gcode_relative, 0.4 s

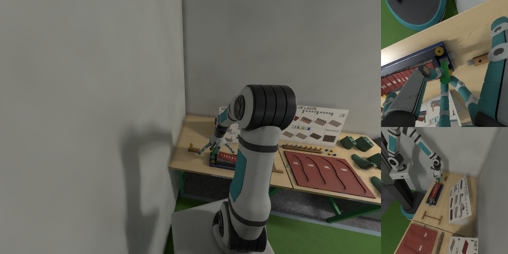R 491 -114 925, 1 3 -100, 99 -15 0, 16, tips 0 -16 146, 112 -36 129, 9 14 147, -9 13 146, -112 -37 129. Base. Camera 22 167 1634, 70 -16 -69, -23 -97 0

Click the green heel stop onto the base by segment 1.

G91 G1 X-1.0 Y-0.7 Z-9.8 A0.0 B0.0 C0.0 S1.1
